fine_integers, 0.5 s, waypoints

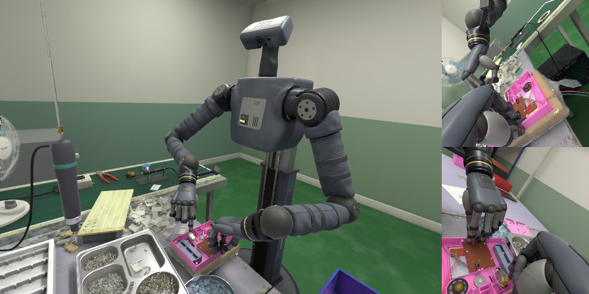R 418 71 82, 13 32 -94, 59 74 33, 0, tips 26 49 83, 17 53 126, 6 44 80, -10 40 71, -24 38 66. L 371 174 54, 18 -22 -96, -11 96 -25, 0, tips 15 -38 125, 21 -51 126, 4 -52 126, -13 -47 121, -28 -49 109. Camera 701 551 497, -60 -75 -26, -79 61 6
41842,7128,8184,9984,29122,5406,0,2621,4885,8261,1695,5331,12614,620,4355,8016,-981,4031,7089,-2410,3828,6642,37061,17408,5441,-1905,29448,-3555,0,1496,-3837,12495,2135,-5095,12582,353,-5154,12562,-1254,-4656,12094,-2753,-4904,10895

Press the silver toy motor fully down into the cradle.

41872,7183,7062,9985,29124,5405,0,2057,4442,7995,1685,4819,12413,617,4313,7495,-985,4036,6624,-2204,3848,5951,37063,17407,5409,-1906,29453,-3560,0,1602,-4797,12204,2101,-4788,12473,402,-4840,12438,-1251,-4712,12185,-2744,-4900,10895
